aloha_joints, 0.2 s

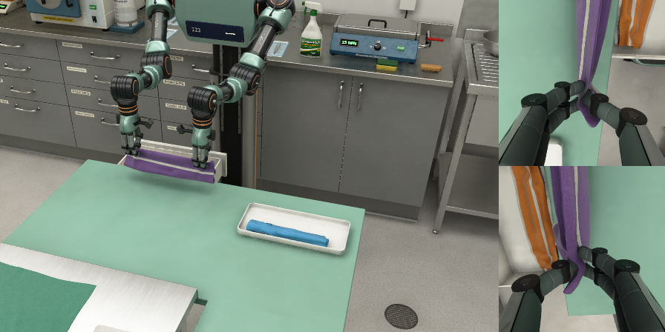R joints 45 -14 61 -8 -106 8, 627 -107 955, 0 3 -100, 100 -1 0, 0, tips 0 -11 145, 12 2 147, -12 3 146. L joints 45 -11 62 -6 -107 6, 629 135 954, 0 -4 -100, -100 1 0, 0, tips 0 7 145, 12 -4 146, -12 -3 146. Torso joints 779. Base. Camera 1956 682 1884, -80 -24 -55, -29 96 1
[0.786, -0.199, 1.078, -0.110, -1.863, 0.099, 0.00, 0.000, 0.007, 0.145, 0.012, -0.004, 0.146, -0.012, -0.003, 0.146, 0.787, -0.243, 1.067, -0.148, -1.855, 0.139, 0.00, 0.000, -0.011, 0.145, 0.012, 0.002, 0.147, -0.012, 0.003, 0.146, 0.779, 0.000, 0.000, 0.000]

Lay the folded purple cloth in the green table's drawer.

[0.792, -0.195, 1.067, -0.108, -1.860, 0.099, 0.00, 0.000, -0.019, 0.129, 0.012, 0.016, 0.135, -0.012, 0.015, 0.135, 0.792, -0.244, 1.056, -0.148, -1.850, 0.140, 0.00, 0.000, 0.014, 0.131, 0.012, -0.019, 0.135, -0.012, -0.015, 0.136, 0.780, -0.034, -0.042, -0.001]
